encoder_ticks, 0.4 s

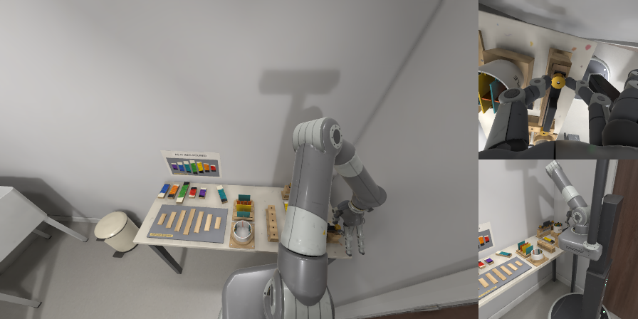R joints 15 48 -51 116 42 52 67, 323 -399 132, 0 0 -100, -100 2 0, 24, tips 0 -24 177, 30 124 158, 0 23 179, -30 124 157. Torso joints 866. Base. Camera 23 146 922, 73 -10 -67, -13 -99 0
2215,2593,1463,3373,2529,2638,2805,24,0,-24,177,30,124,158,0,23,179,-30,124,157,866,0,0,2048

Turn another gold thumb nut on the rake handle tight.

2215,2594,1464,3373,2530,2637,2805,6,0,-2,166,30,113,166,0,-15,160,-30,113,166,866,0,0,2048
